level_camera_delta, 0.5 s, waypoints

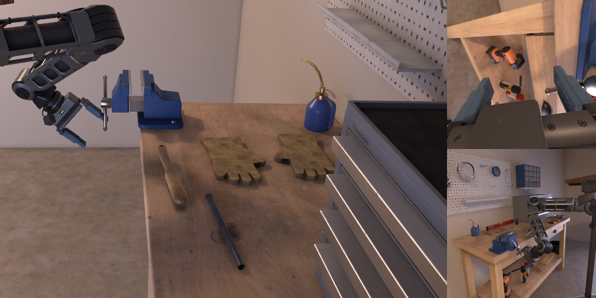R -330 730 1552, 76 63 13, 62 -77 10, 94. Camera 1571, 3 44 90, 100 -8 0

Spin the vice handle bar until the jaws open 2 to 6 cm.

R502408479500502502500
